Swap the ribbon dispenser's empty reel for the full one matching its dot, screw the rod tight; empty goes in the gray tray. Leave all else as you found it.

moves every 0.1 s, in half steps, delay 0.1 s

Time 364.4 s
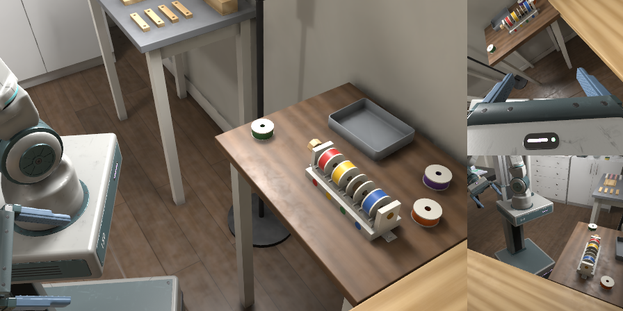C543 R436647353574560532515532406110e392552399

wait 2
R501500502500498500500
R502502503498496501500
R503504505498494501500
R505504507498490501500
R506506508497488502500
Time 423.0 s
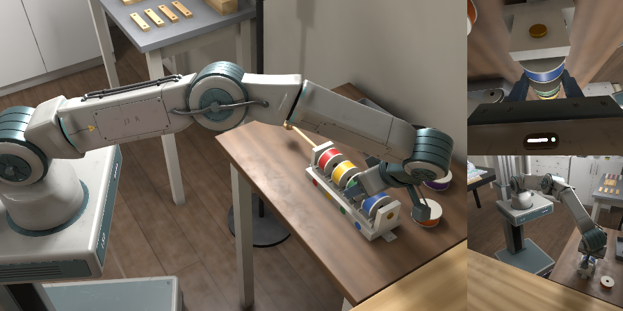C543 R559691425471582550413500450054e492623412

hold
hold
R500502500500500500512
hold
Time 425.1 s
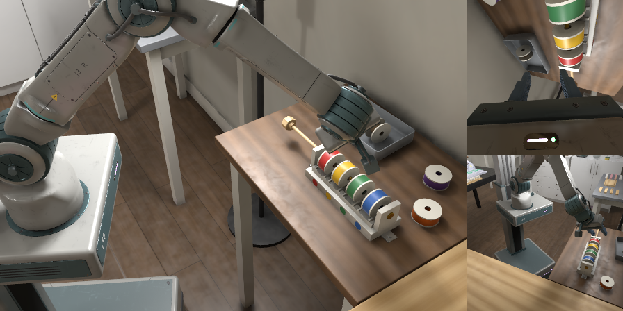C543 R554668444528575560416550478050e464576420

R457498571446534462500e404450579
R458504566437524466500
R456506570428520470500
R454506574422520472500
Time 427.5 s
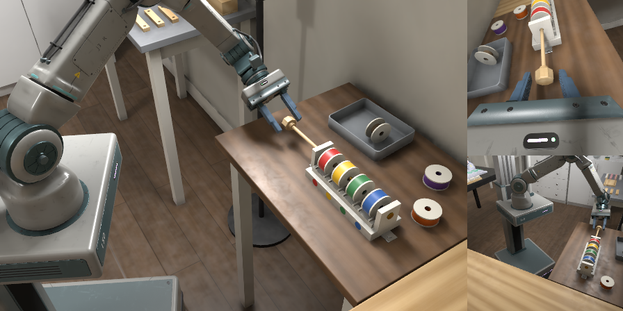C543 R527693478552551432415521451047e451598479

hold
R500500500500500500460
R500500500500500500460
R500500500500500500460
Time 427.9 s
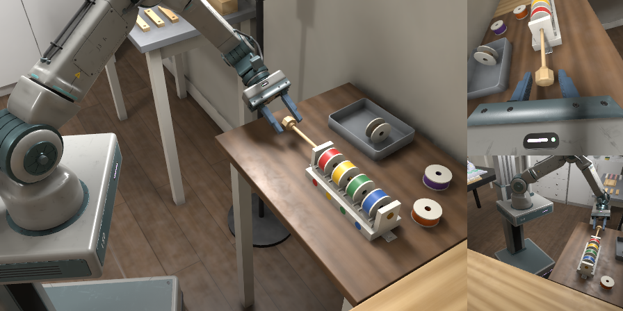C543 R527693478552551432415521451032e451598479

R500500500500500500490
R500500500500500500490
R500500500500500500490
hold
hold
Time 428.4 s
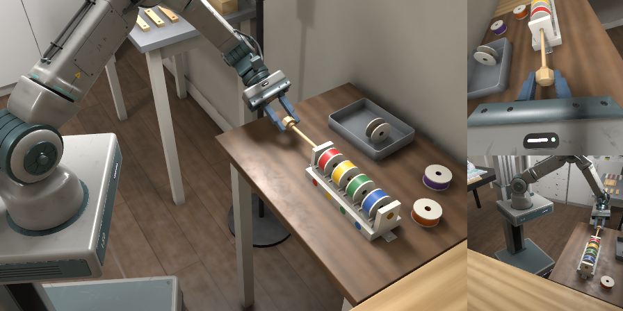C543 R527693478552551432415521451030e451598479

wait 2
R502496496503500500500
R508494490504500502500
R515494472
R523498459
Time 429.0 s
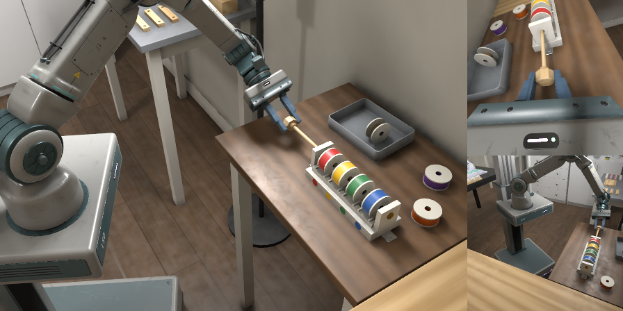C543 R529692476551553432415521452030e452597478

R527500452
R528500449
R528500449
R527500452
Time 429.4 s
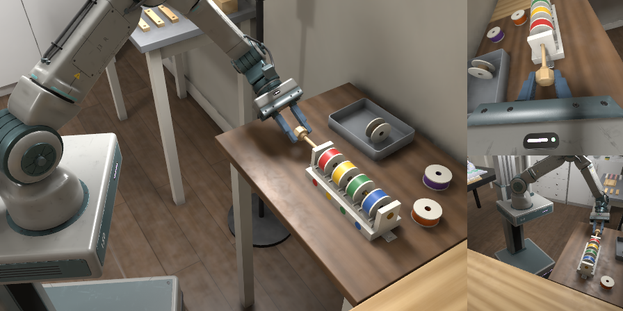C543 R534692466551553432415521452030e455595474

R521500463
R515500472
R511498480
R511498480
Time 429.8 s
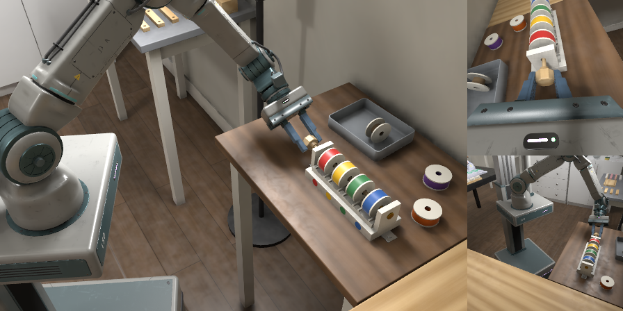C543 R539692459551553432415521452030e457595471

R509500481
R507500485
hold
hold
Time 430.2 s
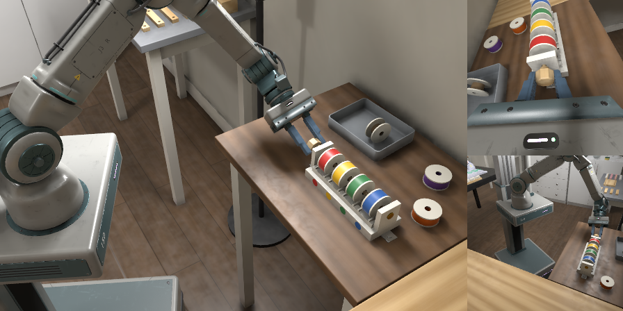C543 R540692456551553433415521452030e458594470

R503500493510500483500
R505500494521500463500e468496527
R505498494529500448500e451504549
R505498494534500437500
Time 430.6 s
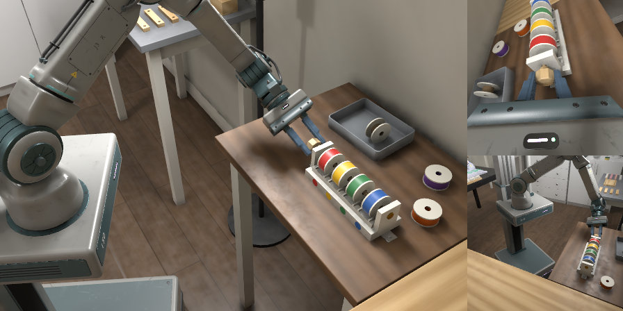C543 R541692457561550438421541455030e455593472

R505496494538500432500
R507496495538500432500
R504496495536500436500
R504496495531500444500
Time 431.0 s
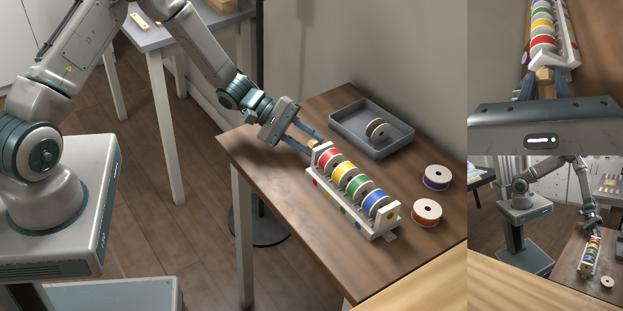C543 R541691457581531450451583472030e445599485

R504496495525500456500
R502498496513500476500
R502498496504500492500
hold
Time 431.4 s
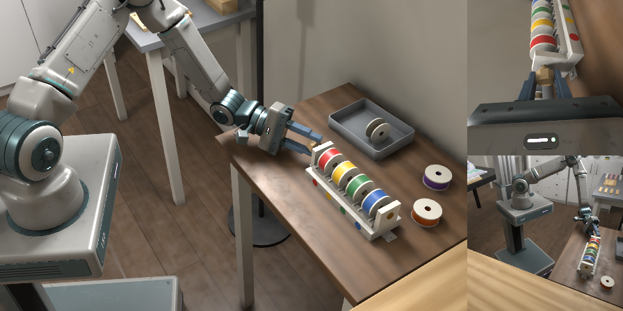C543 R542690457587517454474595485030e443607490

R504500495
R501500494496500508513
R499502496480502534500
R496502498465502559500
R495502503461500566500
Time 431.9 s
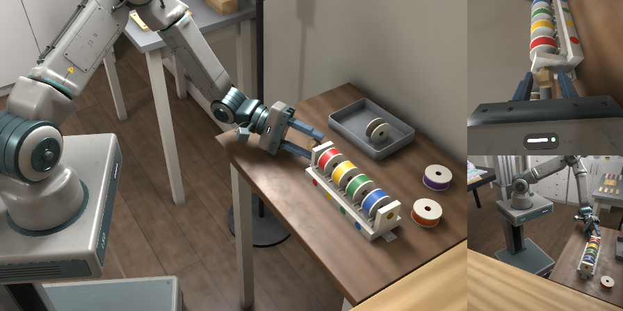C543 R542691456585522452464591480043e444604489

R497504502463498565500e533454445
R498504501463500565500
R498502497461500569500
R496502498460500572500
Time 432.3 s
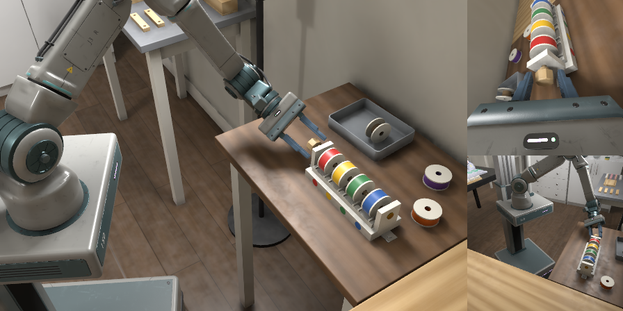C543 R541691456565547440424549457043e452594475

R496500498457500574500
R497502495453500582500
R497500495448500590500
R495500496445500595500
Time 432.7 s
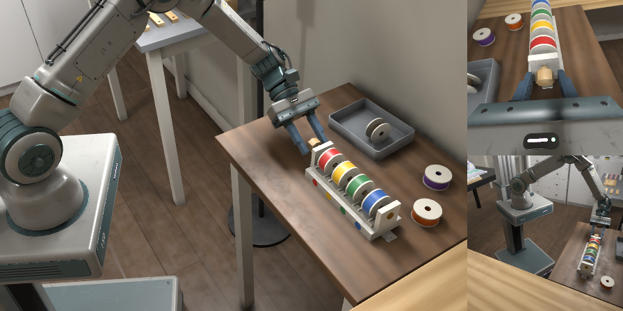C543 R540691456534554423414484451043e465603470

R494498499445500595500
R494498499447500591500
R496498498454500577460
R499498498472500544460
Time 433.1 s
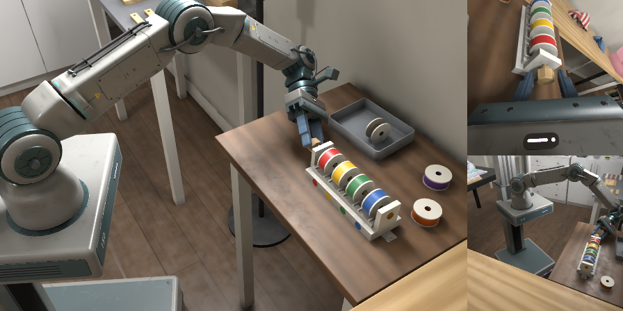C543 R539691456506536407444424467043e473622471

R502498499494500509469
R502500499511498478500
R503502498524498454500
R504502499538498432500
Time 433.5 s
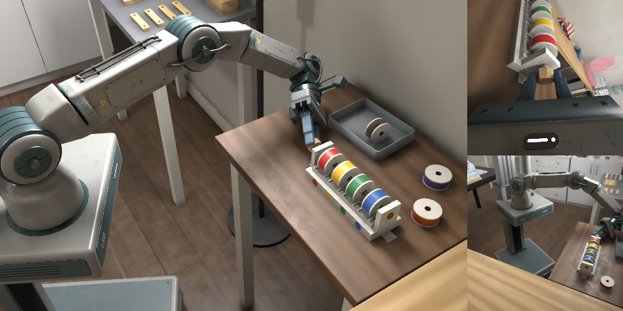C543 R538691456501530405454415473030e474628472

R506502498546498416500
R506500498552500410500
R507498500552500410500
R507498500551500413500e443428506
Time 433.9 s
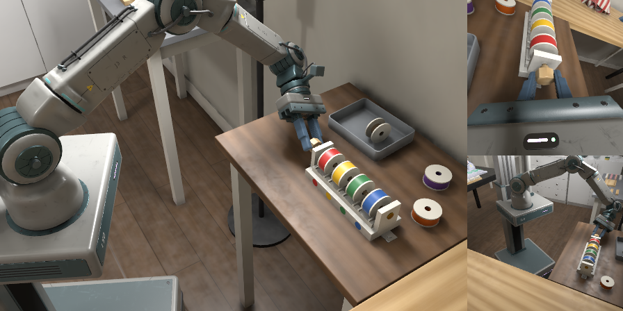C543 R539692456531553421416475451030e462600470

R506498498548502415500e434456532
R505498497546502419500e414494575
R504498495544502423500e391542616
R504498495540504428500e378594637
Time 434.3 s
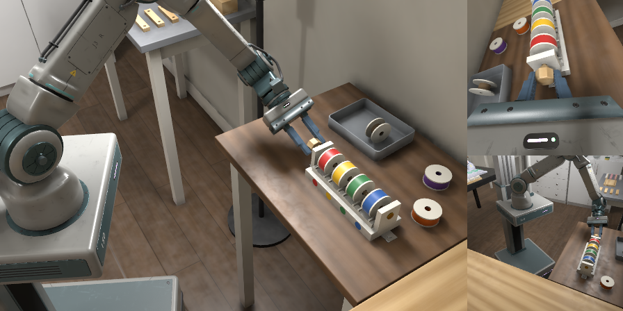C543 R541692457564549440423545455030e444598484

R503496493536504433500e376642633
R503494493536502436500
R503494493534502440500e400680577
R501494494530502445500
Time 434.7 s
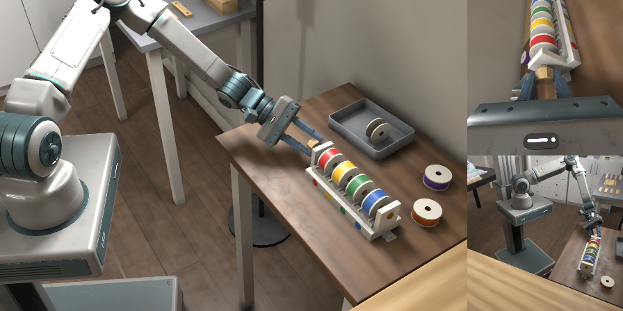C543 R541691457581532450450582472030e425620504

R501494494518502460500
hold
R499496496498500494500
hold
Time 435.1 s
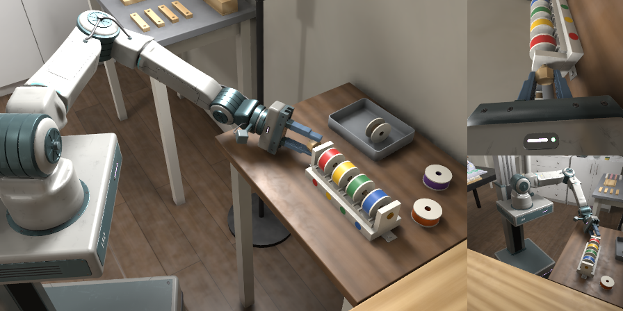C543 R541691457587518454474596487030e414645510

hold
R501500494482502523513e530434491
R500504493467502550500e562364474
R500506493460500562500
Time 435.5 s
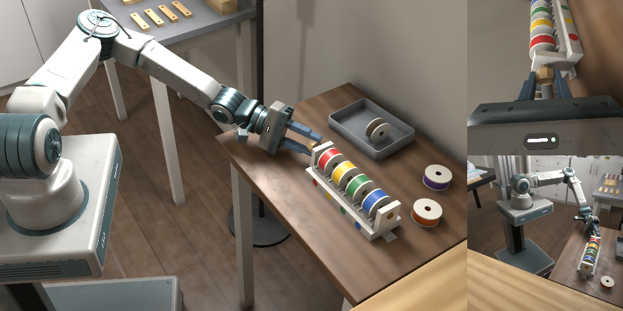C543 R541691457586521453468593483030e416640509

R500504493460500565500
R500502493461500566500
R500500500461500569500
R497500502458500573500
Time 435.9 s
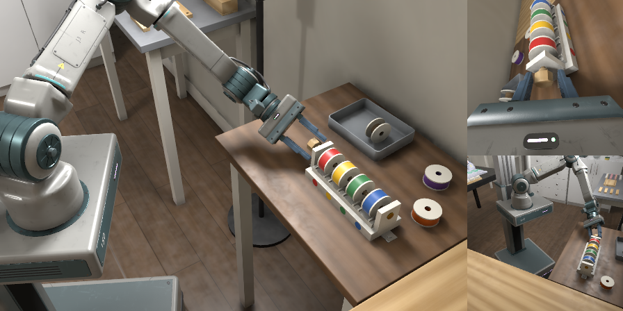C543 R541692456570543443431560460043e436606494

R496500501456500577500
R494500499452500585500
R494500499447502591500
R496500498443502596500
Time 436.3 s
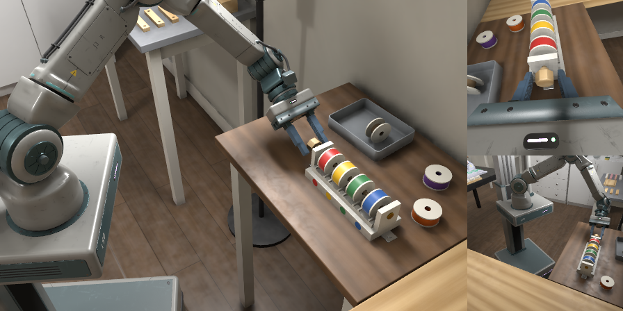C543 R540691456541554427413499450043e455600478

R495500496444500598500
R495498496448500593500
R495496496451500581460
R497498500470500551460
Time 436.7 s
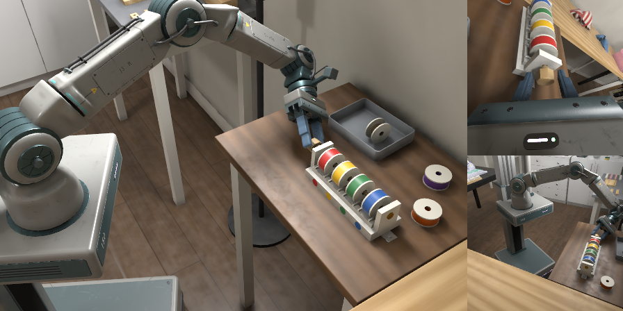C543 R539691456507538408441427465043e469621475

R500500500489500515460
R502500499507498483490
R502500499520498459490
R504502499534500437490
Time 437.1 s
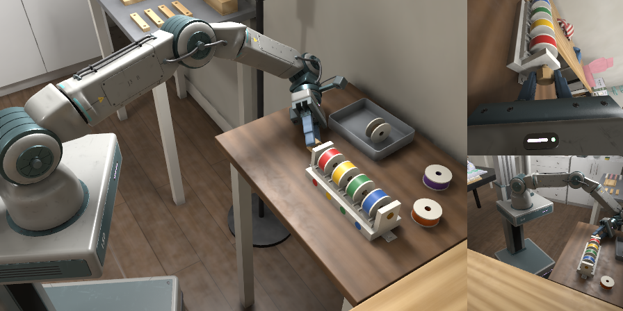C543 R539691456503531405452417471030e470625475

R506502498546500419500
R506502498550500411500
R507500500552500410500e430410515
R506500498550500411500
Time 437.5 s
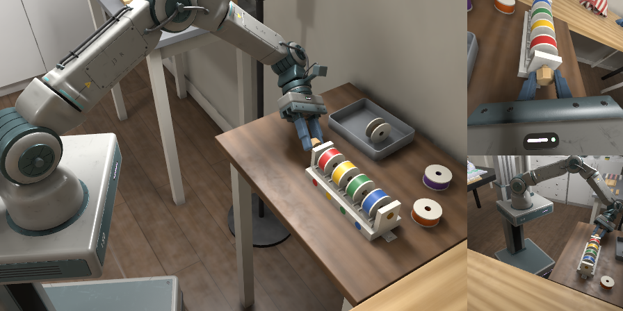C543 R539692456524551417420462453030e463607475

R506498498550500414500
R506498498547502421500
R506498498542502427500
R505500497539502431500e410580598
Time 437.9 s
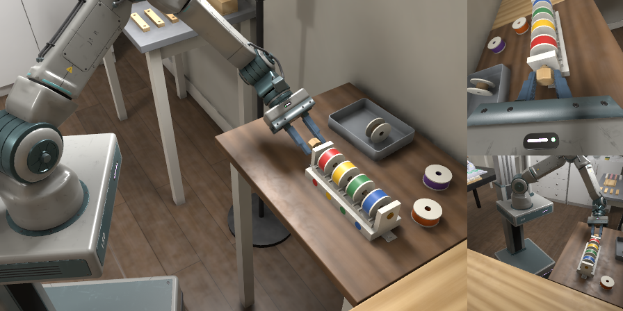C543 R540692457558552437419534452030e446598483

R504498495537502435500
R504498495535502439500e403656595
R505496497534504440500
R505496497529502443500
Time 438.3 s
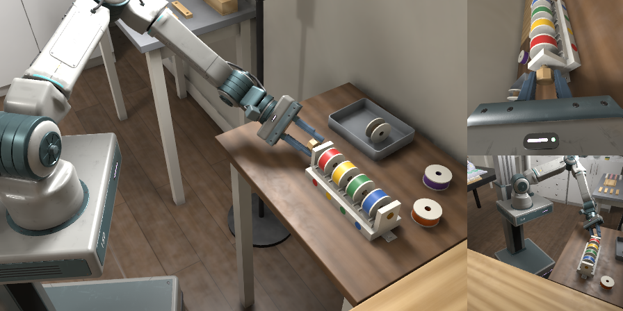C543 R541691457581532451450582472030e420629507

R503496498523500452500
R503496498512500472500
hold
hold
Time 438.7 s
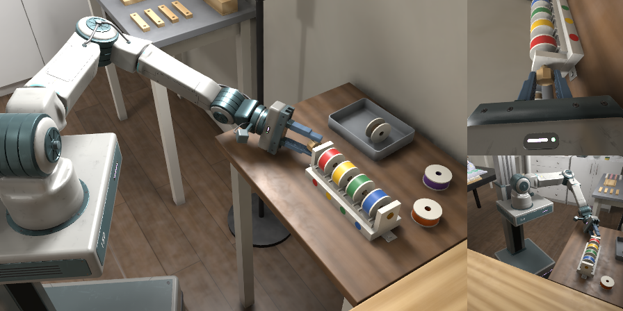C543 R542691457587518454473595486030e412649510

R501502494481500525513e528434495
R499504496466500553500e561350479
R499506496460500565500e588308451
R500506500459500568500e606314418
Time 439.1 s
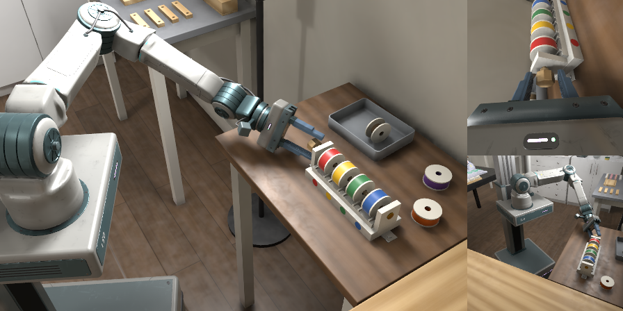C543 R541691456583528451457587476043e418634508

R498502501459500568500
R498498501459500570500
R498498501458500576500
R497500500454500581500
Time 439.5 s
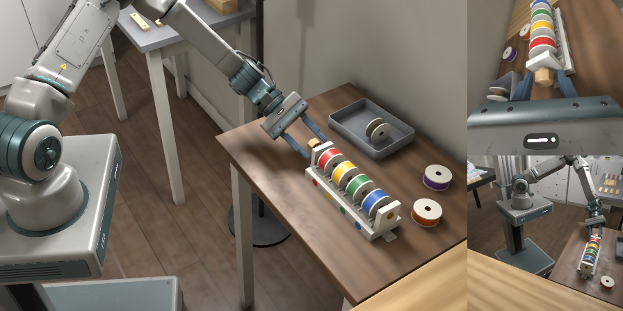C543 R541692456563548439422545455043e441602489

R495502496449500587500
R495502496446500594500
R497500495444502598500
R494498495443502596500
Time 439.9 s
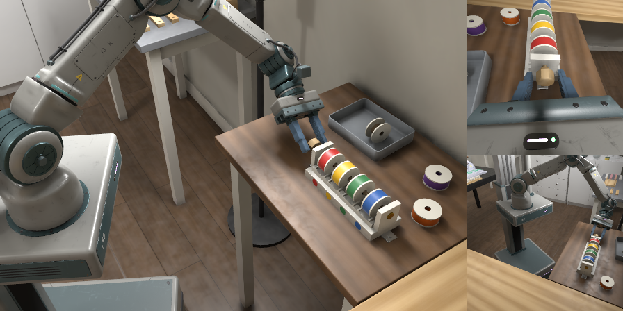C543 R540691456529552420417473452043e459605477

R493498497448500590500
R494498499457500574460
R499498498474500540460
R499500498493500505466
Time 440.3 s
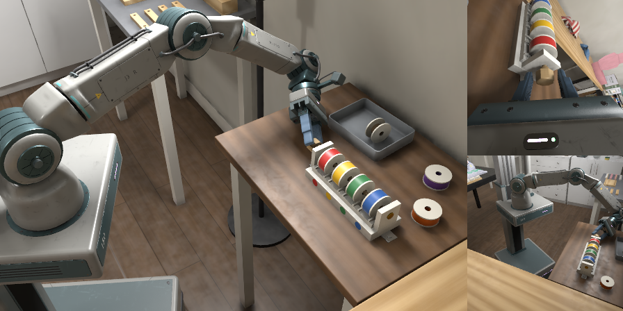C543 R539691456500527404458413475030e472631476

R499500498512498475500
R502502499525500453500
R503502498539500431500
R504502499546500416500e445392509
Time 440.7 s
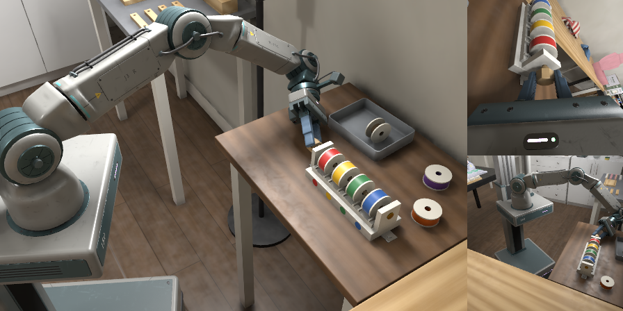C543 R539691456506535407445423468030e469623476

R506502498550500411500
R507502500552500410500
R506500498551500413500
R506500498549502417500
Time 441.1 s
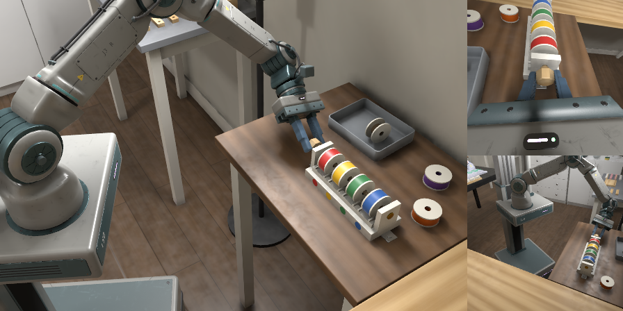C543 R540692456536554424415486450030e456602478

R506500498545502422500
R505500497543502426500e408556589
R507500495539502431500
R507500495536502436500
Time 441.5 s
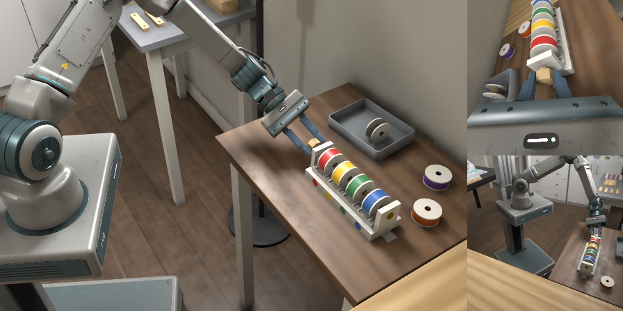C543 R541691457567547442426552457030e438603491

R504498495535502439500
R505496497532502441500
R505496497530502445500
R503496498520500459500
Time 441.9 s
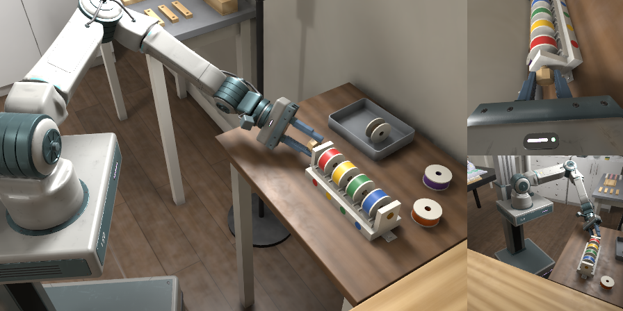C543 R541691456583527452458588477030e417636508

hold
R503500498500500493500
hold
R503500498496500498513
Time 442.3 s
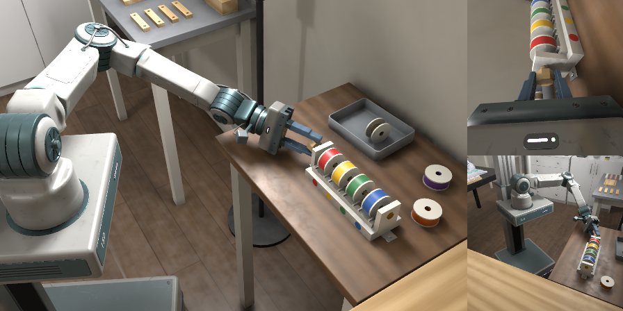C543 R542691456587517454474596487030e411652510

R502502496487500516500
R500506497472500544500e549368490
R500506500462500561500e577314468
R498506501461500566500e601306434
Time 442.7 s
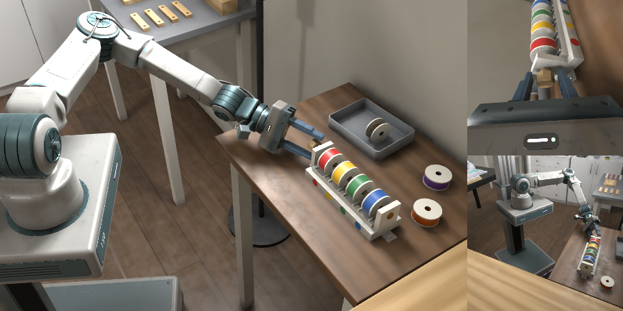C543 R542691456584525451460589478043e416640509

R498504501462500568500
R499500498461500569500
R499498498457500574500
R496500498454500581500
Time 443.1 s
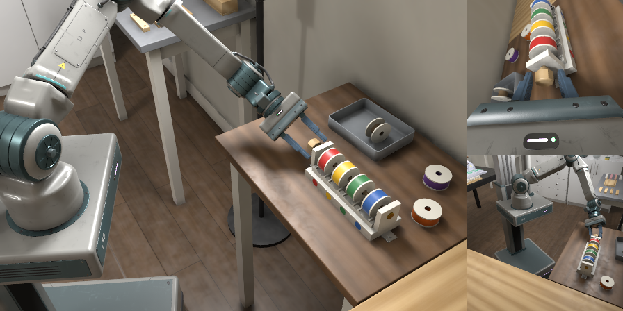C543 R541692456565547440425550457043e438604492

R495500496450500589500
R495500496446500594500
R495502496444500598500
R493500497444502598500
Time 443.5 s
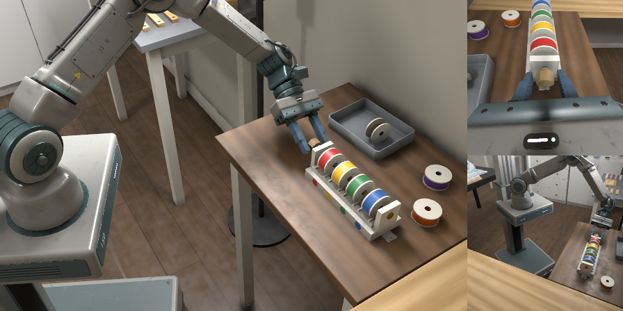C543 R540691456532553422415479451043e458604478

R493498497447502591500
R494498499451500581460
R496498498468500552460
R499500498487500516460
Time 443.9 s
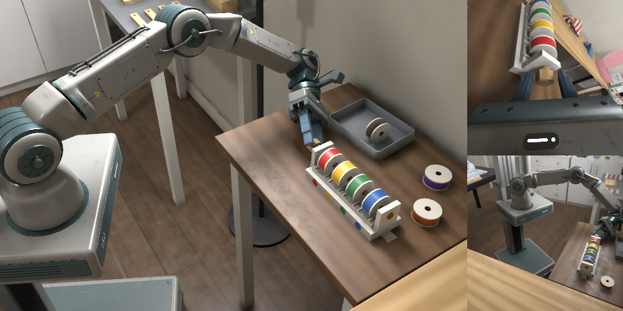C543 R539691456502531405452417472041e471627476

R499500498507498483500
R500502497523498459500
R503502498534500437500
R504504499544500420500e450396508
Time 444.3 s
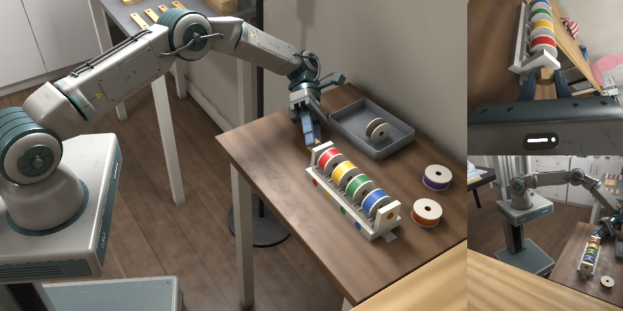C543 R539691456507536407443425467030e468620476

R506502498550500411500
R506502498552500410500
R508502497552500410500
R508500497552500410500e414470548
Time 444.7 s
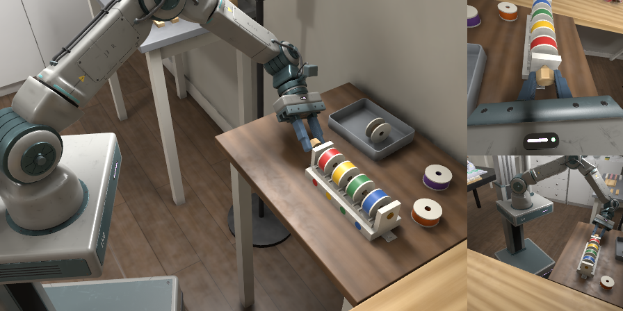C543 R540692456533553422415481450030e457603478

R508500497549500417500e409508569
R507500495544502423500e406554588
R507500495540502428500
R505500494538502432500
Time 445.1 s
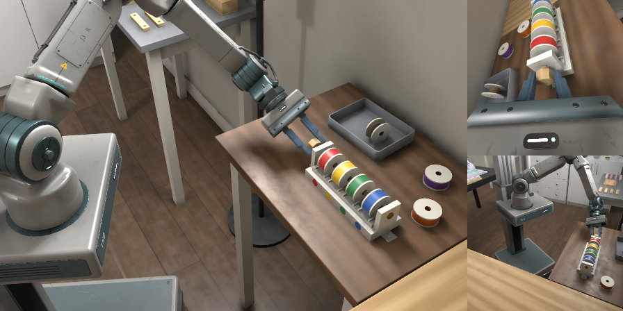C543 R541691456566548442425550456030e438603492

R507498495536502436500e404674582
R505498497534502440500e414686555
R505498497530502445500
R503498498520500459500
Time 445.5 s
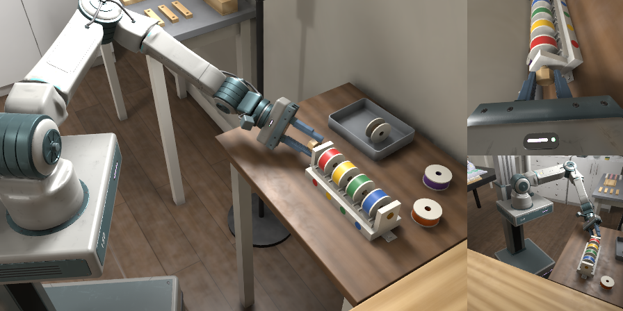C543 R541691456585524453463590480030e413646510

R503498498
hold
hold
R504500495495500503513
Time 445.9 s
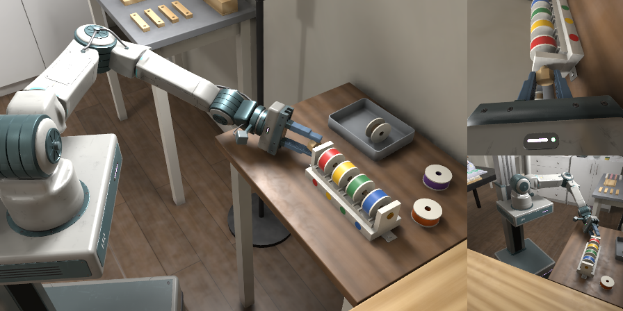C543 R541691456587517454474596487030e411653510

R504504495481502525500e530420498
R500508497466502553500e562342484
R500506503460500565500e587304456
R498506501461498569500e599316428
